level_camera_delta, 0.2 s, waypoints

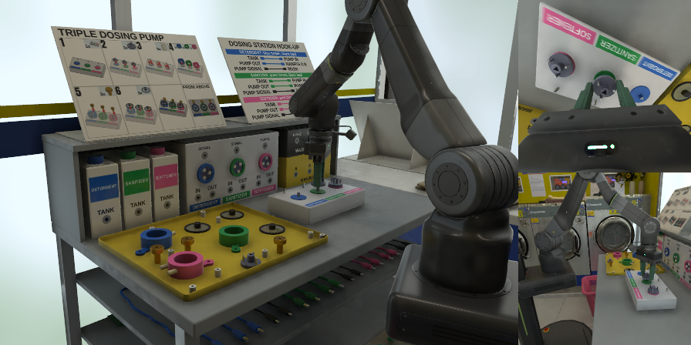R 181 331 1258, 0 100 0, -29 0 -96, 43. Base. Camera 418, 0 24 97, 100 -1 0

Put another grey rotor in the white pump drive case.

R501508500500500500488 B500500500
